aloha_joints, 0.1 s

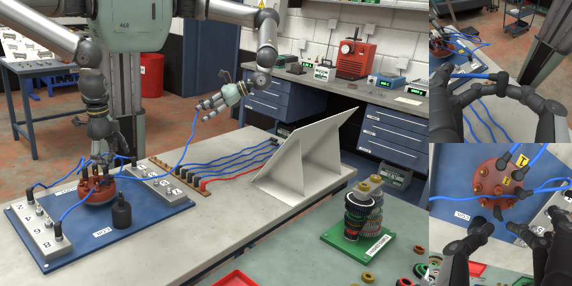R joints 96 50 -119 105 -61 -1 12, 505 -272 166, 3 8 -100, -65 76 4, 17, tips 0 -19 144, 23 79 145, 0 16 146, -23 80 145. L joints 81 52 -104 96 -58 53 102, 394 137 244, -52 -71 -48, -80 60 -1, 9, tips 0 16 129, 23 -78 145, 0 -11 131, -23 -86 142. Torso joints 917. Base. Camera 1455 -568 672, -74 53 -41, 56 82 6
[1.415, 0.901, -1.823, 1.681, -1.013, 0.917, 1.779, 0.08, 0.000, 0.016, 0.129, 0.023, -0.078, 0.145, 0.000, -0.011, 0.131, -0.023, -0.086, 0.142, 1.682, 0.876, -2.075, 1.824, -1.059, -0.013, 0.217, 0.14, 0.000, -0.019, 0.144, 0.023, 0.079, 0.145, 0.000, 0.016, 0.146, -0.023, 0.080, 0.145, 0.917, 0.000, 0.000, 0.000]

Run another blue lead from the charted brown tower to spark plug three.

[1.421, 0.906, -1.819, 1.688, -1.017, 0.919, 1.784, 0.00, 0.000, 0.007, 0.124, 0.023, -0.078, 0.145, 0.000, 0.007, 0.118, -0.023, -0.086, 0.142, 1.832, 0.879, -2.057, 1.925, -1.165, 0.071, 0.184, 0.23, 0.000, -0.024, 0.144, 0.023, 0.096, 0.136, 0.000, 0.022, 0.147, -0.023, 0.094, 0.137, 0.913, 0.000, 0.000, 0.000]
